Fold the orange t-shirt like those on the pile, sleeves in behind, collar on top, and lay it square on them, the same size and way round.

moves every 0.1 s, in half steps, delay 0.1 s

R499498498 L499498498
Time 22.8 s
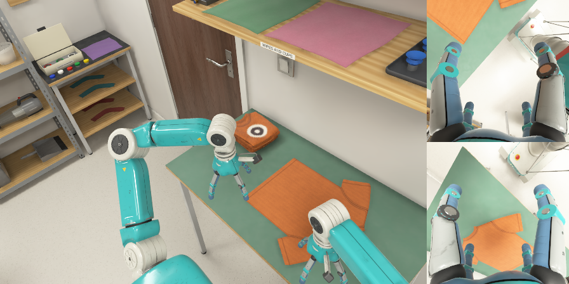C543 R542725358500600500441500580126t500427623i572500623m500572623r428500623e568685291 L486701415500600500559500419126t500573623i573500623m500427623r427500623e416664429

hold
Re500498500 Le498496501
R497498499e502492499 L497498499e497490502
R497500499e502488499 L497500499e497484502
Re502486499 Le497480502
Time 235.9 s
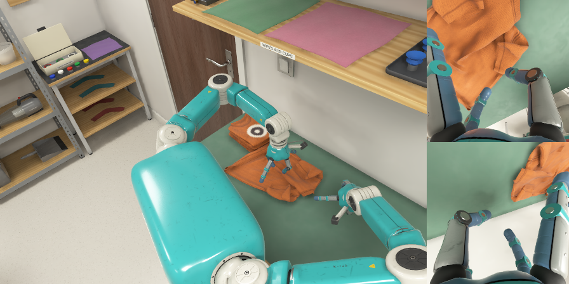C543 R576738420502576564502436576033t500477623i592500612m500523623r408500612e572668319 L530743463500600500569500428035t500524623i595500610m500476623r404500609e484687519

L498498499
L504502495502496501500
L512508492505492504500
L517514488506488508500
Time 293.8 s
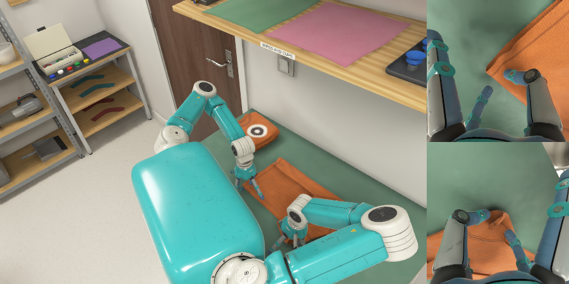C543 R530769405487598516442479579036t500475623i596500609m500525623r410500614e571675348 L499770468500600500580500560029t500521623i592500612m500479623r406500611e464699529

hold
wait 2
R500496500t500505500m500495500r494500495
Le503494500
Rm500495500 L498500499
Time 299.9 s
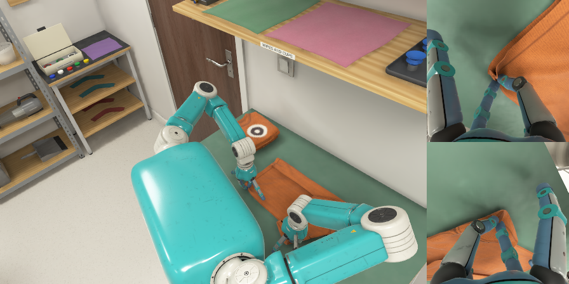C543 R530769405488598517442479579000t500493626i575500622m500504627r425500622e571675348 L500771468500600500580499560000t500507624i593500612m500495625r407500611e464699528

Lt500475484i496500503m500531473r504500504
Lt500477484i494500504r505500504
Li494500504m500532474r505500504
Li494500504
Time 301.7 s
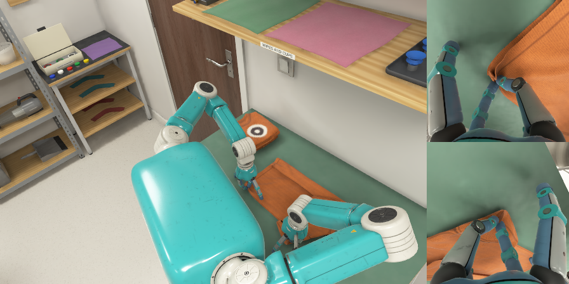C543 R530769405488598517442479579000t500493626i575500622m500504627r425500622e571675348 L500771468500600500580500560000t500505624i575500622m500493625r422500621e464699528

hold
Lr502500501
Lr502500501
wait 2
R498494499 L497502500
R500490500 L497500500499500502500
R500486500502500501500 L497496500497500503500
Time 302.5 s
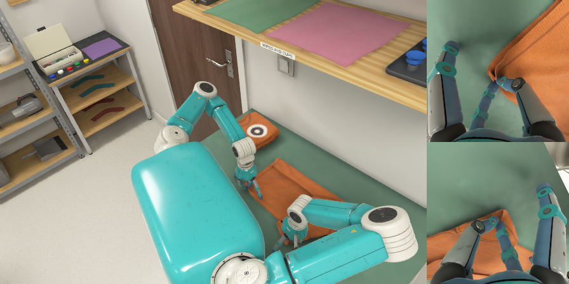C543 R530768405488598517442479579000t500492626i575500622m500504627r425500622e571674347 L500771468500600500580500560000t500505624i575500622m500493625r424500622e464699529

R500484500 L498494499496498505500
R502482501503500500500 L500490500496498505500
R503480503 L502488501496500505500
R503480503502500501500 L502488501496500505500
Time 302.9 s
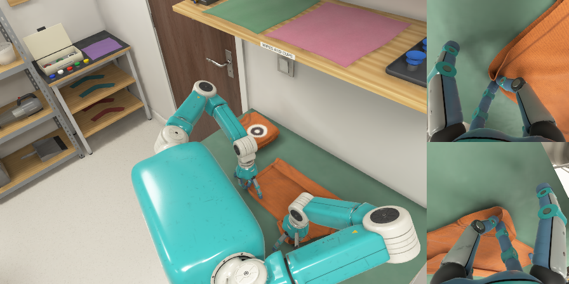C543 R531765405487598518442478579000t500492626i575500622m500504627r425500622e571672346 L500770468496600497579505561000t500505624i575500622m500493625r424500622e464698529

R505478504 L503488503496500505500
R506478505503500503500 L503488503497500507500
R508480506 L503488503495500509500
R511480509503498503500 L505488504494500508500
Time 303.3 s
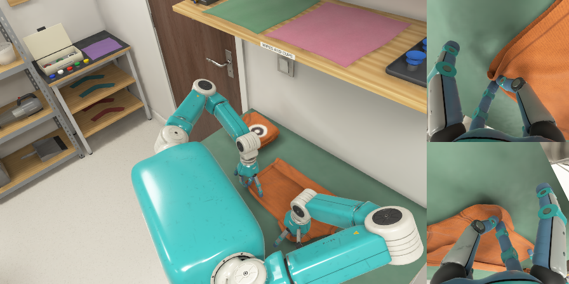C543 R532761406486597520443476578000t500492626i575500622m500504627r425500622e571670343 L501768469491599494579511560000t500505624i575500622m500493625r424500622e464696529

R516478513505498504500 L506490505494500508500
R523476516506498505500e501492483 L508490506494500511500
R530478520506498502500 L509490508493500512500
R535480523506498502500 L512490510491500511500
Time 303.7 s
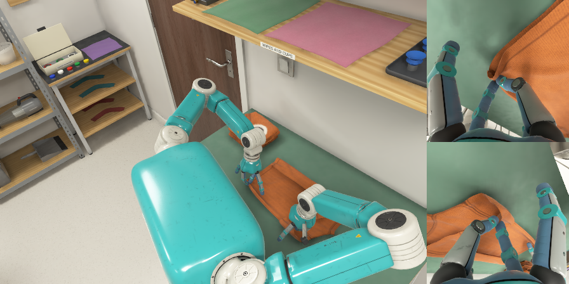C543 R536757409483596523442472577000t500493626i575500622m500504627r425500622e572669341 L502766470485598489578518560000t500505624i575500622m500493625r424500622e464696529

R535482526505498504500 L512492510491500511500
R538484526506498505500 L514494509491500511500
R538488526506498505500 L514496509493500512500
R538492526505498504500 L512496510493500512500
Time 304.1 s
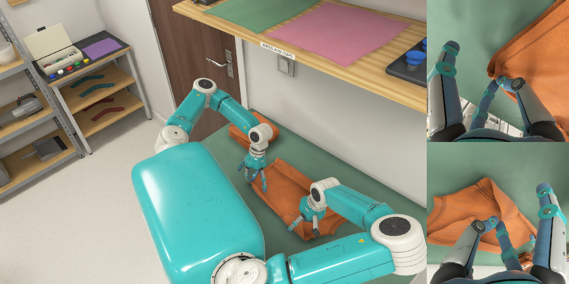C543 R544753415480594526442467574000t500493626i575500622m500504627r425500622e572671338 L505765472477596483576529558000t500505624i575500622m500493625r424500622e465695529

R538498526506498502500e502516507 L512498510492500509500
R538502526506496502500 L511500509492500509500
R538504529505496504500 L511500509492500509500
R538508529505496504500 L512500507492500509500
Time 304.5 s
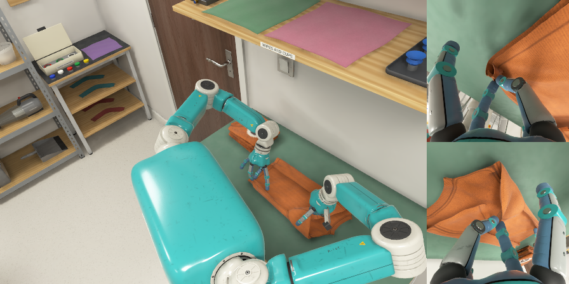C543 R553754421477593529441463572000t500493625i575500622m500504627r425500622e573675339 L507765474469592477573539556000t500505624i575500622m500493625r424500622e467697528

R538508526505496504500 L511502509494500508500
R537508525506498502500 L511502509494500508500
R532510524506498502500 L509502508495500509500
R531510522 L508502506495500509500
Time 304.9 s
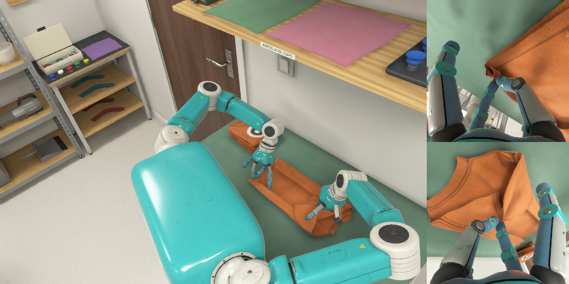C543 R562756427473591532440458569000t500493625i575500622m500504627r425500622e574684342 L510766476462588472570547554000t500505624i575500622m500493625r424500622e470699526

R526510519503498503500 L508502506496500505500
R525510517503498503500 L506502505497500503500
R520512516503496503500e496520520 L505502504497500503500
R521512515 L505504504497500503500
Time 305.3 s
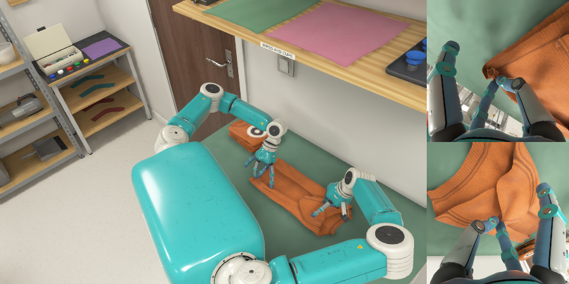C543 R568759431470589533440455566000t500493625i575500622m500504627r425500622e573689346 L512767477459586470568551552000t500505624i575500622m500493625r424500622e472700525

R517512514502498501500 L505504504497500503500
R515512510 L503502503
R512512510503500500500 L502502501499500502500
R511510509503500500500 L502500501497500503500
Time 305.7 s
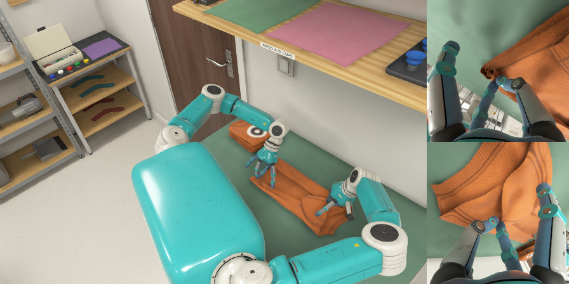C543 R572762434469589534440454565000t500493625i575500622m500504627r425500622e572693349 L513768478457585468567553551000t500505624i575500622m500493625r424500622e473702525

R508508506502498501500 L502500501
R505504504
hold
hold
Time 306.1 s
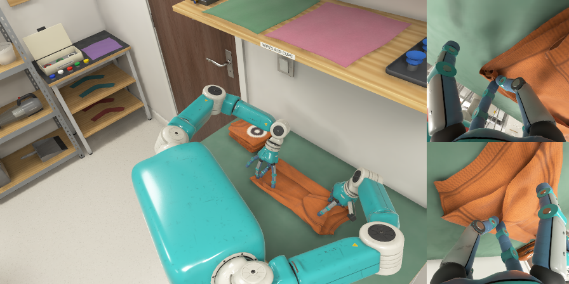C543 R573764435468588534439453564000t500493625i575500622m500504627r425500622e572695350 L513768478456584468567554551000t500505624i575500622m500493625r424500622e473702524

hold
R501498498 L502498501
R504498498502500501500 L502498504
R506498499503500503500 L502496504502500501500
R506500499 L502496504
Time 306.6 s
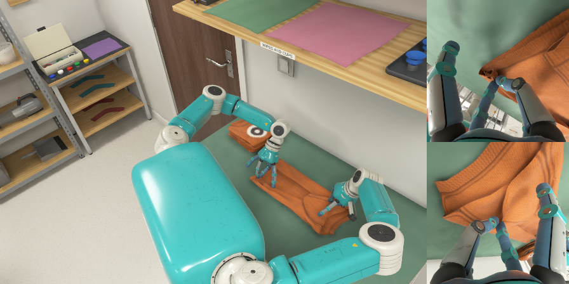C543 R574764435468588535440452564000t500493625i575500622m500504627r425500622e572696350 L513768478456584468567554551000t500505624i575500622m500493625r424500622e474702524

R504500498502500501500 L503496503
R504500498503500503500 L503496505
R504498498 L503496505
R504498498
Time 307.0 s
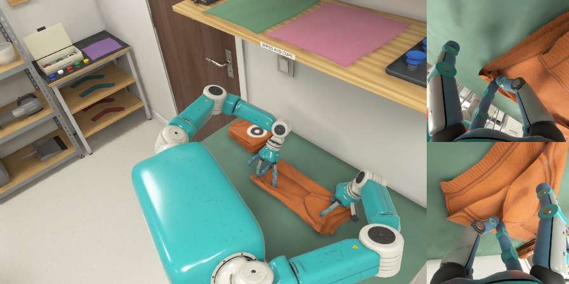C543 R575765435466587536441450563000t500493625i575500622m500504627r425500622e572698349 L514768480456584468566554551000t500505624i575500622m500493625r424500622e474702524

L500498500
hold
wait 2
Rt500522485i503500499m500467477r497500499 L498496499t500481487i503500499m500528478r498500499
Rt500507493i511500494m500487491r489500494 L498496499501500498500t500494494i510500495m500513489r490500494
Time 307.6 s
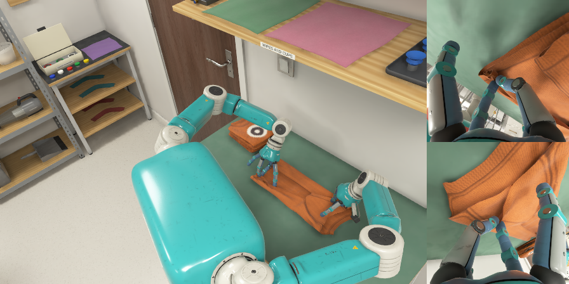C543 R575765435466587537441450563000t500493625i575500622m500504627r425500622e572698349 L515768480456584468566554551000t500505624i575500622m500493625r424500622e474702524

Rt500492497i512500493m500508496r485500491 Lt500508499i516500491m500495497r484500490
Rt500487499i518500488m500515496r486500491 L500496500501500498500t500513500i515500491m500490498
Rt500485500i513500491m500518495r489500492 L500496500501500498500t500515501i511500492m500487499r487500491
Rt500491500i510500493m500515498r491500493 L500496500503502497500t500509501i508500494m500490501r492500494
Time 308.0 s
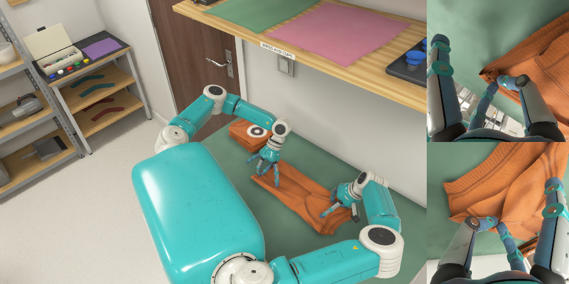C543 R575765435466587537441450563012t500485623i590500614m500511623r411500614e572698349 L515768480457585469567553552011t500513623i590500614m500489622r410500614e474702524

Rt500497500m500507500 Lt500503500m500496501
R500496497m500501501 L499496502501500496500t500499500
Rr499500499 Li503500497
R500496497t500501500 L500498500503500497500
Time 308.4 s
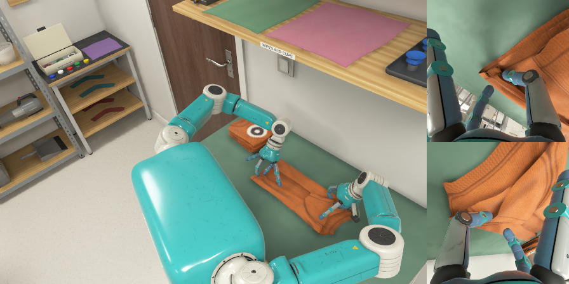C543 R576765435466587537441450563028t500480623i595500610m500521623r403500608e572698349 L515768480459586470569551552023t500518623i594500610m500482623r404500609e474701525

R503496497i502500498 L503498500508500491500
R505496494 L506496502511500483500i503500497e489482507
R506494492 L508496506512500482500
R509494489 L509498508512500482500i503500497
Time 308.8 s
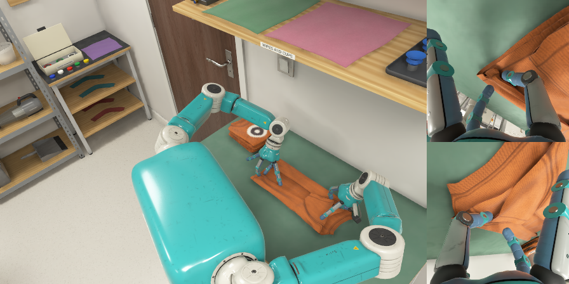C543 R576764434466587537441450563026t500480623i595500610m500520623r404500608e572697349 L517768481466591475572542555022t500518623i593500611m500482623r404500609e472698525

R510494488 L511500509512500482500
R511492486 L512496510512500482500i503500497
R510488485 L512496510511500483500
R510486485 L515494510511500483500
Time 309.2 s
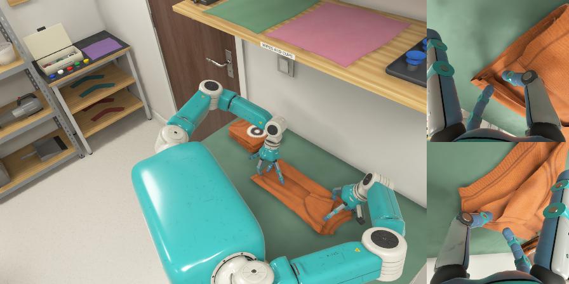C543 R579764432466587537441450563026t500480623i595500610m500520623r404500608e572697347 L519768483477596483577529558022t500518623i593500611m500482623r404500609e471697526

R511484486500500503500 L514494509511500486500
R509482486 L511492509510500488500
R506480489500502500500 L508490506508500491500
R502476494498502499500 L505484504505500494500
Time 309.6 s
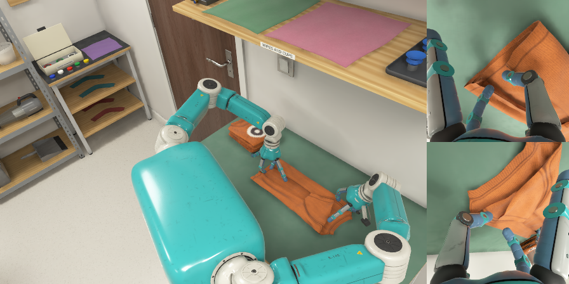C543 R581760429465586537441449563026t500480623i595500610m500520623r404500608e573696344 L523767486488599492579515560022t500518623i593500611m500482623r404500609e470695527

R499474494497502497500e503476497 L503478503504500495500
R499474494497502497500e503474497 L502474501502500494500
R498472496498504499500 L502472501502500494500
R497472495498504499500 L499472502504500495500
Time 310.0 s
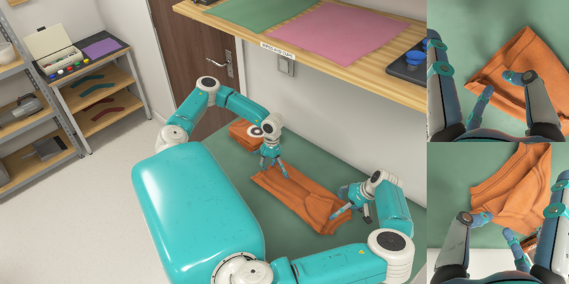C543 R582756428467587536442451565026t500480623i595500610m500520623r404500608e574691343 L524763486492600494580510560022t500518623i593500611m500482623r404500609e468692528

R498474496 L500474500
R497480497498500499500 L500478500501500498500
R498486499 L500486500
L498492499
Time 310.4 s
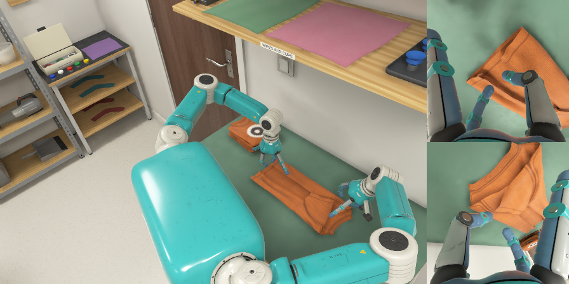C543 R582751427468588535442453567026t500480623i595500610m500520623r404500608e574688342 L524758487494600496580507560022t500518623i593500611m500482623r404500609e468690528

hold
hold
R498498496t500499500m500501500 L499496494501512498500t500503500m500497500
R499498492500498497500 L502492488500526497500
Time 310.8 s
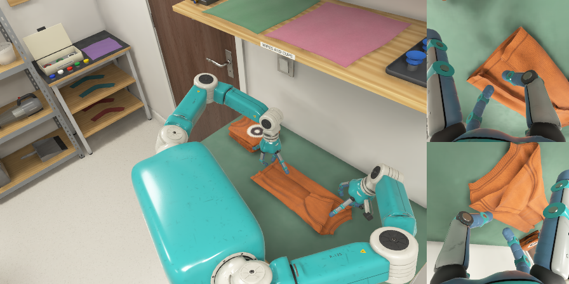C543 R582751427468588535442453567026t500480623i595500610m500520623r404500608e574688341 L524758486494600496580507559022t500518623i593500611m500482623r404500609e468690528

R499498489498498496500 L501488483500532497500
R499496486498498496500 L502488481500532497500
R499496486497496497500 L502488481501530498500
R500498484497496497500 L504486480503532497500
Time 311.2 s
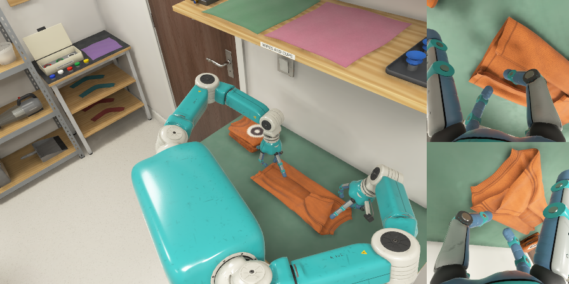C543 R582751424470589534440455566028t500479623i595500610m500521623r404500608e574687340 L525756483495600497592506540028t500521623i593500611m500480623r404500609e471689527

R501498483498496496500 L505484478501532496500e518490491
R501498480498496496500 L505484475500532497500e516490493
R501498480498494496500 L504484473500532497500e516494493
R499498479495494496500 L504484473500534497500e518498491
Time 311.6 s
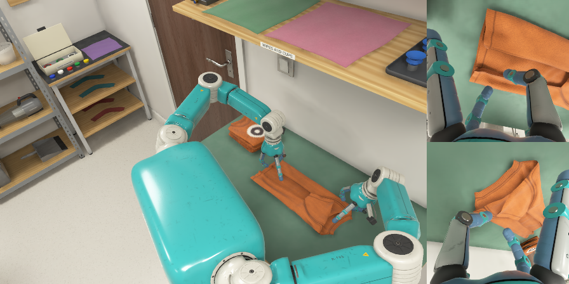C543 R582751421471591531437458565028t500479623i595500610m500521623r404500608e575686337 L526753478497600499599503517028t500521623i593500611m500479623r404500609e474688525

R500496477497496495500 L507484472500534497500e518494491
R500498477497494495500 L506484471500534497500
R500498477497494495500 L505484468500534497500
R502498476495494496500 L507486467501534498500
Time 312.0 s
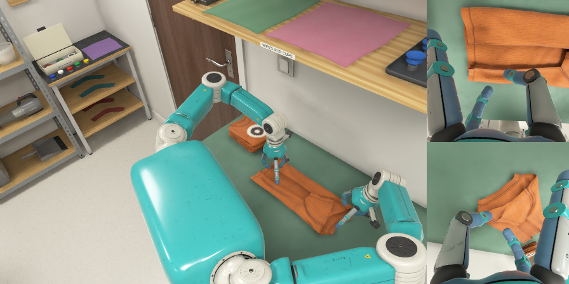C543 R583751416473592528433462563028t500479623i595500610m500521623r404500608e575684334 L528751472498600499600502491028t500521623i593500611m500479623r404500609e479687523

R502496476497494495500 L508486465501534496500
R501496473495494493500 L507488467501536496500
R500496472495494493500 L507490467501536498500
R501498473497494495500 L508492465500536500500
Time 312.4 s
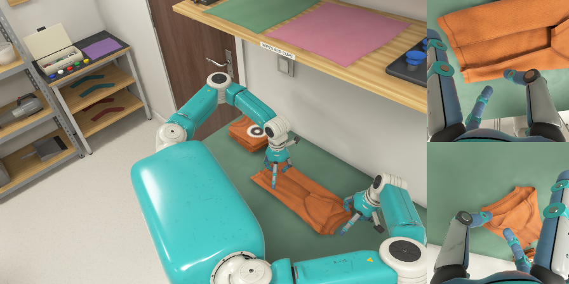C543 R583751410476594524428467561028t500479623i595500610m500521623r404500608e575682331 L530748465501600501594500465028t500521623i593500611m500479623r404500609e484686519

R501498473497492495500 L509494461500536500500
R500498472495492493500 L509496461500536500500
R500496472495492493500 L509496461500536500500
R501496473495494493500 L509498461500536500500
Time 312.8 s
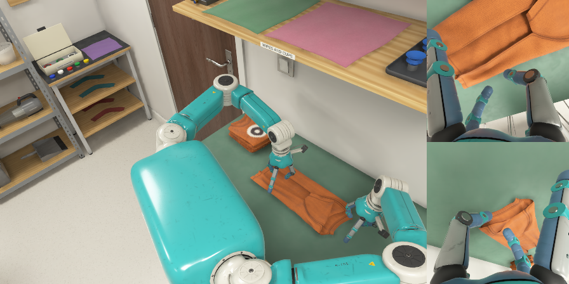C543 R584752404479596519424472558028t500479623i595500610m500521623r404500608e575680327 L532748457500600501581500441028t500521623i593500611m500479623r404500609e491687514

R501498473497494495500 L509498461498536499500
R500498472497494495500 L509498461498538499500
R500498472495494493500e497486485 L510496459500538500500
R501496473495492493500e497484487 L508496458500538500500e531498468
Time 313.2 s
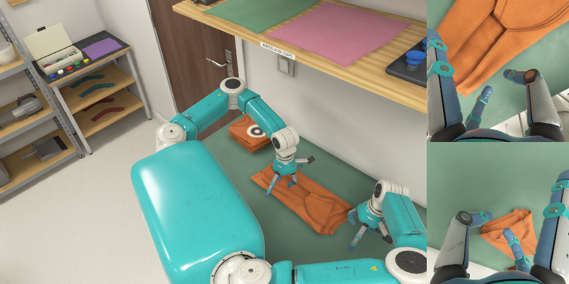C543 R585752398483597516420477555028t500479623i595500610m500521623r404500608e574678323 L534748448500600500561500421028t500521623i593500611m500479623r404500609e497688508

R503496471495492496500 L508496458500538500500
R501496473497494495500 L510496459500538500500
R500500472495494493500 L508498458500538500500
R500498474495494493500 L510498459500536500500
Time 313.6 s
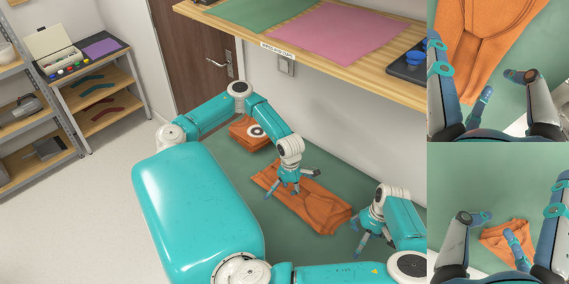C543 R585752392486598512416482552028t500479623i595500610m500521623r404500608e574677320 L537748439500600500536500407028t500521623i593500611m500479623r404500609e503688501

R502498476497494495500 L510498459498536499500
R500498474495494496500 L510498456498538499500
R500498474495494496500 L510496456501538498500
R500496477497494495500 L510496459501538498500
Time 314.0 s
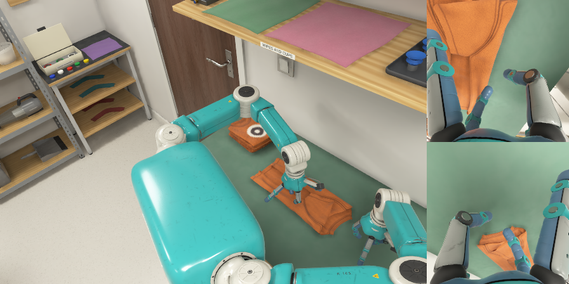C543 R586752387489599508413487548028t500479623i595500610m500521623r404500608e573675316 L539748430500600500509500400028t500521623i593500611m500479623r404500609e508688494

R500498477497494495500 L510498459500538500500
R499498479497494495500 L508498458500538500500
R501496480497496495500 L508498458500536500500
R501496480498496496500 L510498459498536499500
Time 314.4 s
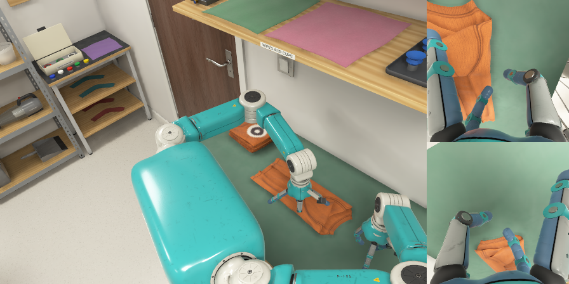C543 R586752382493600505411491545028t500479623i595500610m500521623r404500608e572674313 L542748421500600501481501402028t500521623i593500611m500479623r404500609e512688485

R500498482497496497500 L509496461498536499500
R500498484497496497500 L509496461500538500500
R500496487498496496500 L509498461500538500500
R499498486498496496500e497490495 L509500461501536498500
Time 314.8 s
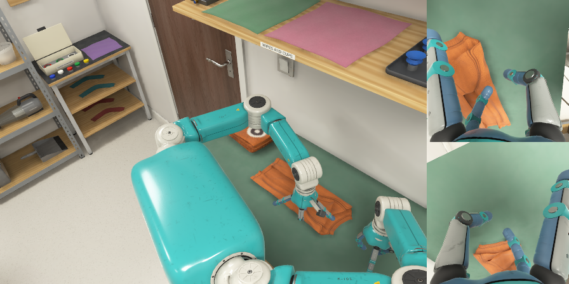C543 R587752379495600503410494543028t500479623i595500610m500521623r404500608e572674311 L544748414500600500458500409028t500521623i593500611m500479623r404500609e514688480

R499498489 L507500462501536496500
R500496490498498499500 L507500462501538496500
L509502464502536494500
L508502465502536494500
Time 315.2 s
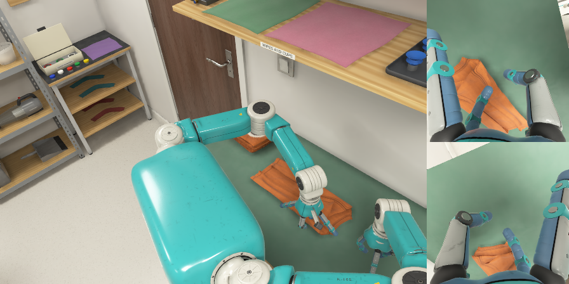C543 R587752376497600502409496541028t500479623i595500610m500521623r404500608e571673310 L546748405502600501432502427028t500521623i593500611m500479623r404500609e517689469

L507502467502536494500
L507502467502536494500
L507502467502536494500
L507502469502536494500
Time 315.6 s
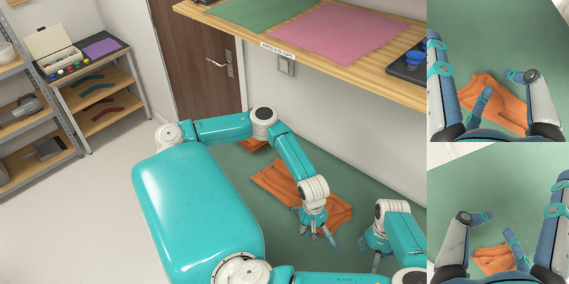C543 R587752376497600502409496541028t500479623i595500610m500521623r404500608e571673310 L548749397507600502415507448028t500521623i593500611m500479623r404500609e518688463

L504504473501534496500
L504504473501534496500
L506502474502534494500
L505502475502534494500
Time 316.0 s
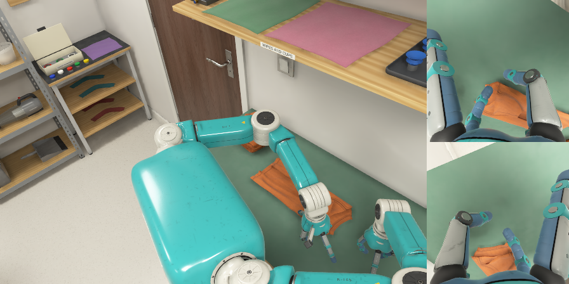C543 R587752376497600502409496541028t500479623i595500610m500521623r404500608e571673310 L550751391510599501405510472028t500521623i593500611m500479623r404500609e518689457

L503502477502534494500
L502502478501532496500
L504500480501532496500
L504500483502532494500
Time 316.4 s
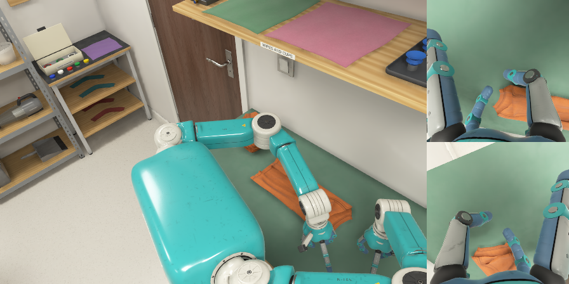C543 R587752376497600502409496541028t500479623i595500610m500521623r404500608e571673310 L551752387514599499401514496028t500521623i593500611m500479623r404500609e519689454

L503500484502532494500e499512494
L500500487501528496500e500524497
L499500492500518497500e499520502
hold
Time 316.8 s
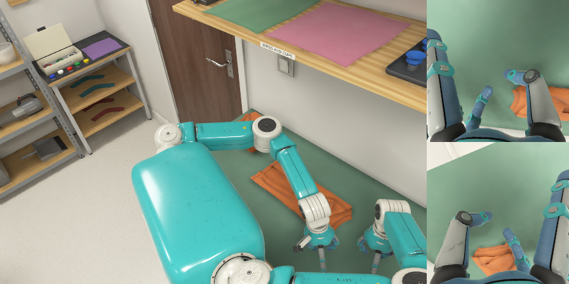C543 R587752376497600502409496541028t500479623i595500610m500521623r404500608e571672310 L552752384517599497403517518028t500521623i593500611m500479623r404500609e518692453

L498498499
hold
R498498499 B499500500
B492500500
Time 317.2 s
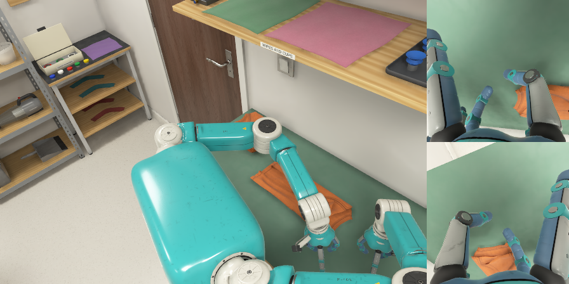C543 R587752376497600502409496541028t500479623i595500610m500521623r404500608e571672310 L552752383517598497403518519028t500521623i593500611m500479623r404500609e518692453

B480500500
B466500501
B455500501
B446500502
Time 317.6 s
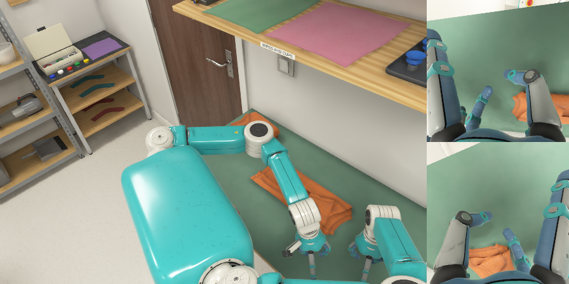C543 R575752371497600502409496541028t500479623i595500610m500521623r404500608e559672304 L539752378517598497403518519028t500521623i593500611m500479623r404500609e506692447

B441500502
B441500502
B445500502
B453500502
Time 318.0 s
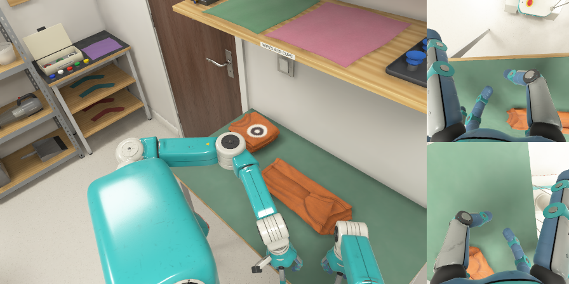C543 R552752361497600502409497541028t500479623i595500610m500521623r404500608e536673294 L517752368518598497403518519028t500521623i593500611m500479623r404500609e484692437

B464499502
B477499502
B491500502
B498500507
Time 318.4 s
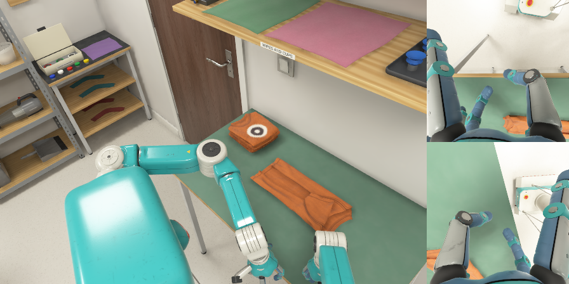C543 R543752357497600502408497540028t500479623i595500610m500521623r404500608e528673291 L507752364518598497403518518028t500521623i593500611m500479623r404500609e474692434

B500500518
B500500530
R494494500 B501501540
L499498501 B501502550
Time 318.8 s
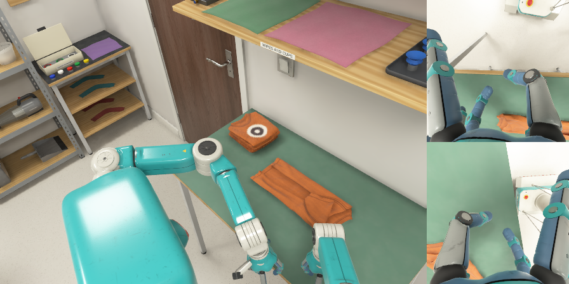C543 R543752366497600502406497533028t500479623i595500610m500521623r404500608e533672299 L507752371518598498402518511028t500521623i593500611m500479623r404500609e469692437

R501500504 B501504559
B501505567
B500508570
B500510573
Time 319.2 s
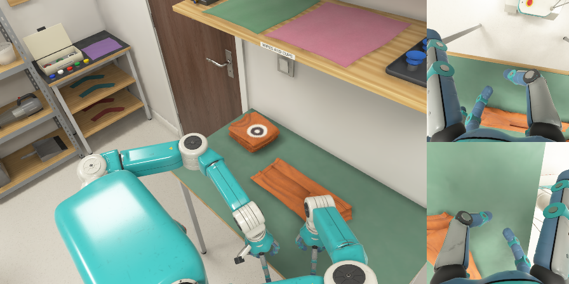C543 R542752390497600501401496514028t500479623i595500610m500521623r404500608e546673322 L507752388518598502402518492028t500521623i593500611m500479623r404500609e456692445

R500498500 B500512576
L498498501 B500515577
B500518574
B500521572
